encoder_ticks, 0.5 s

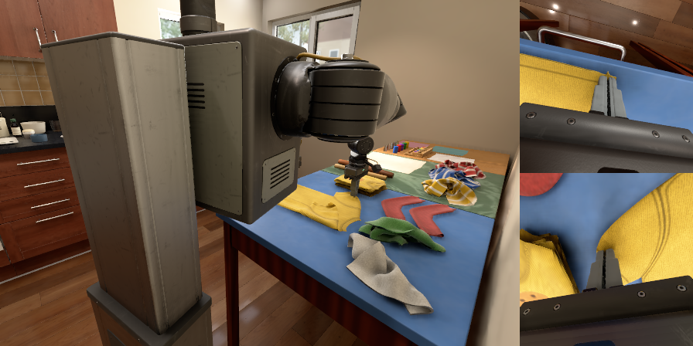R joints 89 6 -123 43 -64 20 57, 680 -202 868, 5 -2 -100, -97 24 -5, 2. L joints 86 -9 -128 32 -62 27 37, 669 86 855, 4 -1 -100, 97 -23 4, 2. Torso joints 765. Base. Camera -308 -358 1266, 80 50 -33, 53 -85 2
3059,2112,651,2537,1320,2275,2701,2,3026,1943,592,2412,1339,2356,2465,2,765,0,0,2048

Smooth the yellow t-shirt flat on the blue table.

3131,2232,747,2878,1297,2061,2867,3,3043,2095,792,2708,1328,2066,2533,3,765,0,0,2048
